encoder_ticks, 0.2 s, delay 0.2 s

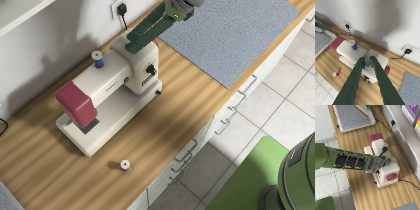R joints -3 34 100 56 25 97, 788 146 330, 47 37 -80, 62 -79 0, 19. Torso joints 179. Camera 348 529 1055, 29 -34 -90, -73 -68 1
2017,2437,3188,2687,2330,3149,19,179

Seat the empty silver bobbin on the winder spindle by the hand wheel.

2035,2465,3141,2665,2345,3162,1,179
